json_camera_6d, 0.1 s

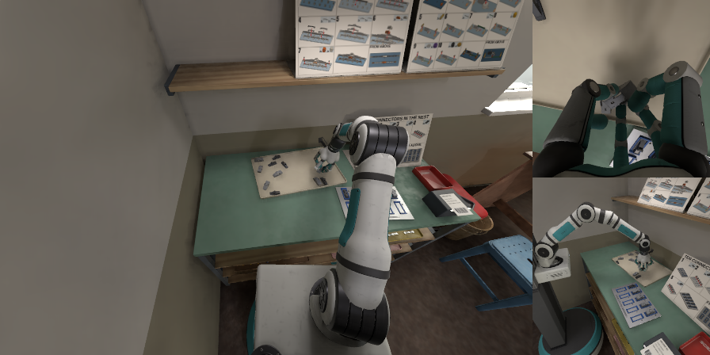R 310 -57 995, -13 57 81, 84 50 -21, 22, tips 0 -20 147, 25 -8 108, 11 14 150, -12 16 148, -25 -9 108. Base. Camera 794, 0 -64 -77
{"arm": {"position": [0.310, -0.057, 0.995], "rotation": [0.520, -0.658, 0.545, 0.844, 0.496, -0.206], "gripper": 0.022, "thumb": [0.000, -0.020, 0.147], "index": [0.025, -0.008, 0.108], "middle": [0.011, 0.014, 0.150], "ring": [-0.012, 0.016, 0.148], "little": [-0.025, -0.009, 0.108]}, "base": [0.000, 0.000, 0.000]}

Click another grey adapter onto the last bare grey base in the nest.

{"arm": {"position": [0.348, -0.022, 0.965], "rotation": [0.273, -0.730, 0.626, 0.947, 0.319, -0.041], "gripper": 0.008, "thumb": [0.000, -0.014, 0.143], "index": [0.025, -0.008, 0.108], "middle": [0.009, 0.010, 0.148], "ring": [-0.012, 0.015, 0.148], "little": [-0.026, -0.008, 0.109]}, "base": [0.000, 0.000, 0.000]}
